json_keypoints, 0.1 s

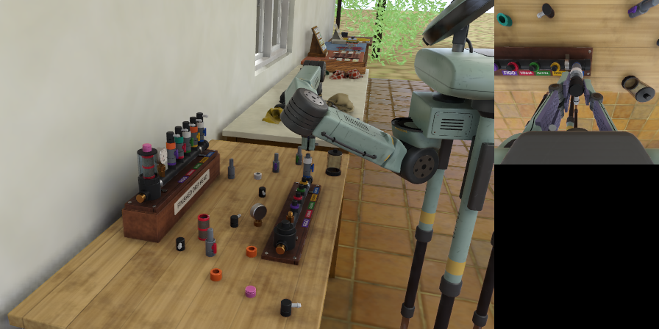R 503 -244 987, 0 1 -100, -15 -99 -1, 22. Base. Camera 559 1189 1459, 10 -93 -36, -99 -12 2
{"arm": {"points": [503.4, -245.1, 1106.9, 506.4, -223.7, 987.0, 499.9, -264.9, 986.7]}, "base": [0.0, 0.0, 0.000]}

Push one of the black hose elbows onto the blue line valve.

{"arm": {"points": [503.3, -245.0, 1102.9, 505.5, -229.2, 982.9, 500.8, -259.4, 982.8]}, "base": [0.0, 0.2, 0.000]}
